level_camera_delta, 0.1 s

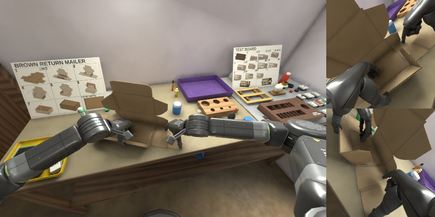R 58 528 347, 1 100 1, -55 0 84, 73, tips 14 -13 122, 15 107 123, 6 43 75, -10 40 66, -21 39 60. L -160 500 327, 1 100 -1, -28 -1 -96, 67, tips 17 -4 125, 21 -86 125, 4 -86 125, -12 -84 122, -27 -83 111. Base. Camera 540, 1 69 73, 100 -2 0

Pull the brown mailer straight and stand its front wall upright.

R501507499499500500496t503503501i502499501m500500500r500500500l500500500 L499499500500501501467t500470497i500513499m500506499r500501500l499497498
